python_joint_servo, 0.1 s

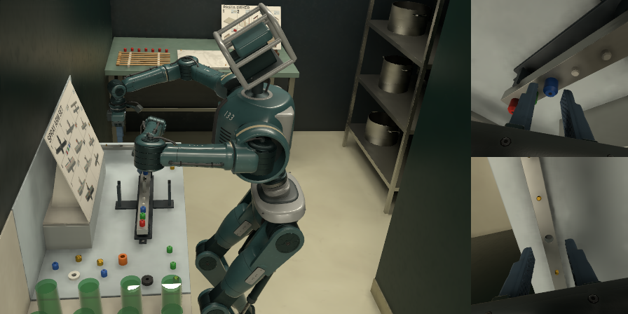R joints 91 59 -102 81 92 -80 21, 503 -394 59, -1 0 -100, -1 100 0, 40. L joints 94 6 -102 102 77 -64 48, 394 -107 81, 20 -27 -94, 79 61 -1, 31. Torso joints 369. Base. Camera 311 1460 1043, -13 -86 -50, -99 12 6
right.servo_j([1.586, 1.035, -1.776, 1.422, 1.612, -1.394, 0.367])
right.gripper.move(0.040)
left.servo_j([1.636, 0.105, -1.782, 1.777, 1.344, -1.113, 0.837])
left.gripper.move(0.031)
torso.move(0.369)
base.move(0.000, 0.000, 0.000)

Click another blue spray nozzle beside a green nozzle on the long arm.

left.servo_j([1.636, 0.108, -1.782, 1.780, 1.343, -1.113, 0.838])
left.gripper.move(0.033)
